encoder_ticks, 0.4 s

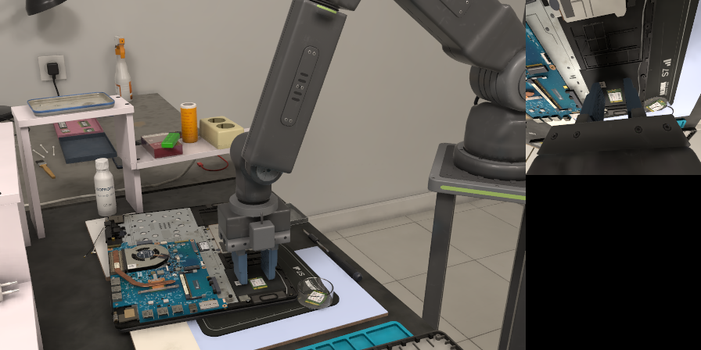R joints -41 46 114 0 20 -89, 323 216 35, 0 0 -100, -77 -64 0, 32. Camera 42 901 477, 34 -87 -36, -93 -36 0
1583,2577,3343,2050,2272,1035,32

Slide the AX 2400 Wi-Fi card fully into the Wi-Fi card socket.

1582,2582,3341,2050,2269,1036,32
